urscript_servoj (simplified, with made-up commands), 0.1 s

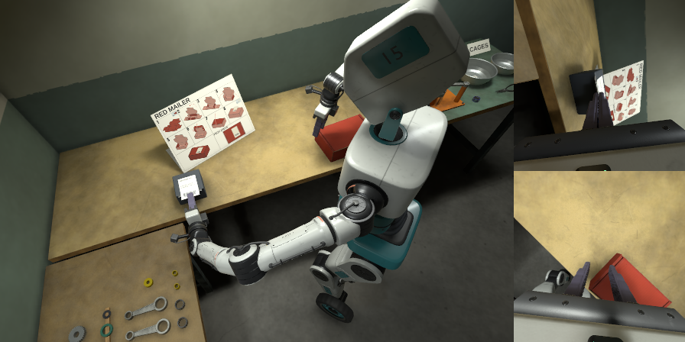R joints 127 52 -125 135 -84 70 -103, 353 -204 951, 14 0 -99, -1 -100 0, 45. L joints 79 56 -124 66 -127 -40 -54, 659 322 882, 77 -60 -20, 16 -12 98, 0. Torso joints 355. Base. Camera 21 669 1895, 38 -47 -80, -84 -55 -7
right: servoj([2.2245, 0.9046, -2.1751, 2.3543, -1.4733, 1.2239, -1.7982])
right: rq_move(165)
left: servoj([1.3758, 0.9705, -2.1640, 1.1530, -2.2198, -0.7068, -0.9395])
left: rq_move(254)
set_torso([0.355])
set_base([0.000, 0.000, 0.0000])

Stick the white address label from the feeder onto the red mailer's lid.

right: servoj([2.2254, 0.9041, -2.1746, 2.3547, -1.4725, 1.2243, -1.7975])
left: servoj([1.4246, 1.0035, -2.1792, 1.2017, -2.2456, -0.6777, -0.9170])
left: rq_move(255)
set_base([0.000, 0.000, 0.0001])
